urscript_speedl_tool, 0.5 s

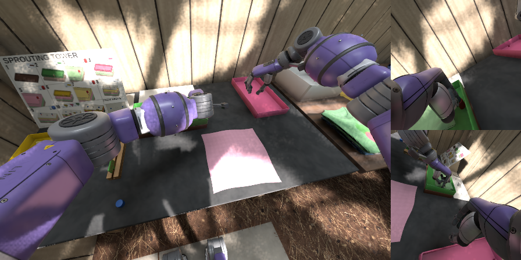R 266 347 507, 0 100 0, -92 0 39, 19, tips 15 30 124, 21 64 125, 4 64 125, -13 64 122. L 19 414 479, 3 94 35, 21 34 -92, 0, tips 21 -44 81, 18 -46 124, 6 -43 75, -10 -40 66. Base. Camera 480, 0 78 63, 100 0 0

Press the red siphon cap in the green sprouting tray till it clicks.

speedl(in_tool([0.000, 0.000, 0.000, 0.00, 0.00, 0.00]), a=5) # right
rq_move(204) # right
set_thumb([0.000, 0.000, 0.000]) # right
set_index([0.000, 0.000, 0.000]) # right
set_middle([0.000, 0.000, 0.000]) # right
set_ring([0.000, 0.000, 0.000]) # right
speedl(in_tool([-0.003, 0.007, 0.016, 0.00, 0.00, 0.00]), a=5) # left
rq_move(255) # left
set_thumb([0.000, 0.000, 0.000]) # left
set_index([-0.002, -0.005, 0.002]) # left
set_middle([0.000, 0.000, 0.000]) # left
set_ring([0.000, 0.000, 0.000]) # left
set_base([0.000, 0.000, 0.000])
